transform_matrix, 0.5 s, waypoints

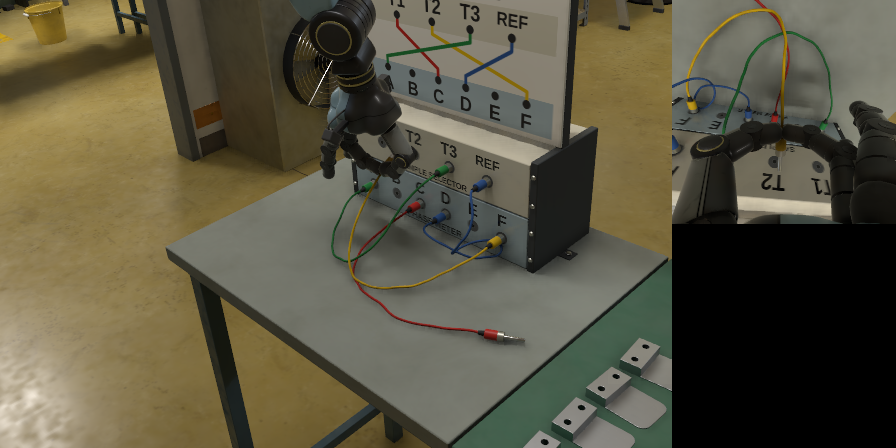R 828 -45 141, 21 6 -98, -28 96 0, 0, tips 0 -14 158, 30 94 177, 0 7 161, -30 94 177. Camera 190 -979 735, 43 74 -52, 83 -55 -10
matrix: -0.935 -0.284 0.211 0.828 -0.277 0.959 0.063 -0.045 -0.220 0.000 -0.975 0.141; gripper: 0.000; thumb: 0.000 -0.014 0.158; index: 0.030 0.094 0.177; middle: 0.000 0.007 0.161; ring: -0.030 0.094 0.177

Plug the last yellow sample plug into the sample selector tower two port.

matrix: -0.924 -0.337 0.179 0.826 -0.331 0.941 0.066 -0.048 -0.191 0.001 -0.982 0.141; thumb: 0.000 -0.008 0.155; middle: 0.000 -0.003 0.156; ring: -0.030 0.094 0.176
